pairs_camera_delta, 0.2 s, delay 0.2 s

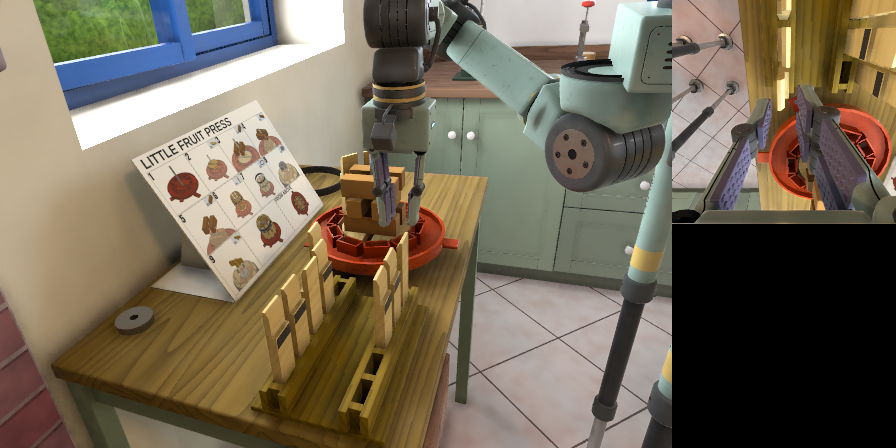R 88 -20 657, 7 89 46, -93 -11 35, 23. Base. Camera 1259, -7 -89 -46

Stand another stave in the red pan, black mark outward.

position x=+2 y=+8 z=+1 rotation rx=-0.4 ry=-0.2 rz=-0.2 | base forward=+0 left=+0 turn_left=+0.0
